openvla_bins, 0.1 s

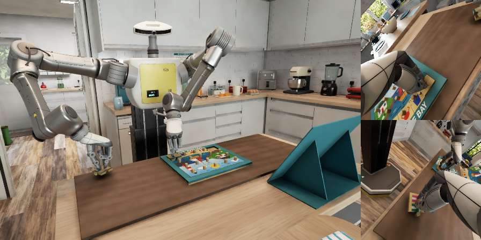R -303 173 825, 2 97 24, 81 -16 57, 0, tips 16 38 135, 17 62 136, 7 47 73, -11 45 65. L -32 141 929, 7 96 27, -7 -26 96, 0, tips 16 -38 134, 17 -61 135, 7 -48 73, -11 -45 65. Base. Camera 412, -3 -97 -24

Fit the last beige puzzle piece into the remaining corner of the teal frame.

128 128 128 128 128 128 0 128 128 128 128 128 128 128 128 128 128 128 128 128 129 128 128 128 128 0 128 128 128 128 128 128 128 128 128 128 128 128 128 128 128
